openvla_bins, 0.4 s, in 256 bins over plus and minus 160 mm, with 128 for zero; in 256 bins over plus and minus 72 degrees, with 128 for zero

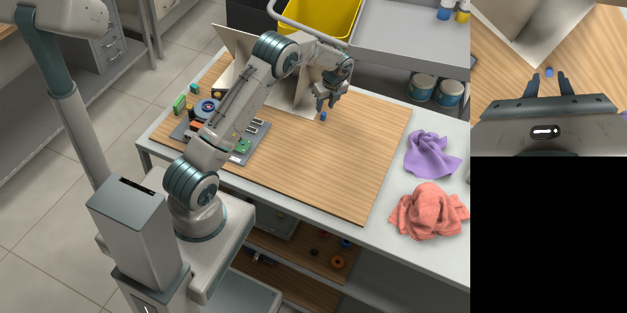R 314 -176 1573, -2 53 85, 93 -30 21, 37. Base. Camera 1180, -3 -64 -77

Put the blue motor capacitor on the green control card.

128 130 131 128 128 128 86 128 128 128
